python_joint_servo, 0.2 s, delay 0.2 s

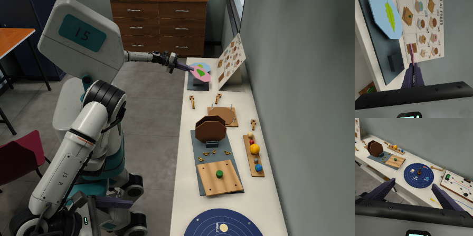R joints 158 8 67 122 55 102 -144, 184 -479 326, 73 18 -66, 21 -98 -2, 128. L joints 50 81 -69 59 -4 36 -5, 595 616 121, 91 -23 -33, 32 -8 94, 4. Torso joints 293. Base. Camera 249 -797 986, 13 74 -67, 98 -18 -1
right.servo_j([2.749, 0.147, 1.170, 2.134, 0.968, 1.786, -2.520])
right.gripper.move(0.128)
left.servo_j([0.876, 1.415, -1.197, 1.037, -0.062, 0.623, -0.086])
left.gripper.move(0.004)
torso.move(0.293)
base.move(0.000, 0.000, 0.000)

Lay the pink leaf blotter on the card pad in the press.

left.servo_j([1.044, 1.526, -1.232, 1.416, -0.538, 0.393, 0.441])
left.gripper.move(0.000)
